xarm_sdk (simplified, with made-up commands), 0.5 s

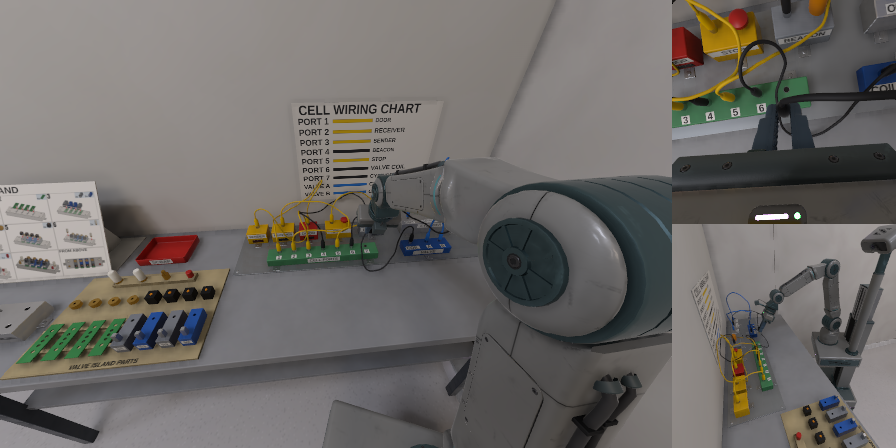R 557 201 147, 46 18 -87, 28 -96 -5, 13. Base. Head 14 37. Camera 7 172 580, 77 20 -61, 25 -97 0
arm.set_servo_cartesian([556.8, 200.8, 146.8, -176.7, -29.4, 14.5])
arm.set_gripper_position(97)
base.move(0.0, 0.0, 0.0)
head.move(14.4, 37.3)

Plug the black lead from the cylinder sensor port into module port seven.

arm.set_servo_cartesian([592.9, 212.9, 88.5, -180.1, -36.0, 19.4])
arm.set_gripper_position(2)
base.move(-0.1, 0.0, 0.0)
head.move(14.4, 37.4)
